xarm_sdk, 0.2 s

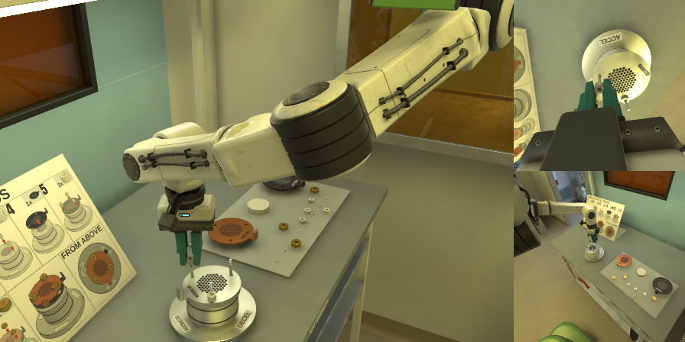R 755 164 129, 0 0 -100, -95 -31 0, 15. Base. Camera 397 835 688, 28 -85 -45, -95 -32 0
arm.set_servo_cartesian([754.7, 163.9, 128.7, 180.0, -0.3, -72.1])
arm.set_gripper_position(134)
base.move(0.0, 0.0, 0.0)

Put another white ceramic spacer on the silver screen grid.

arm.set_servo_cartesian([754.2, 163.3, 113.3, 180.0, -0.3, -72.1])
arm.set_gripper_position(87)
base.move(0.0, -0.1, 0.0)
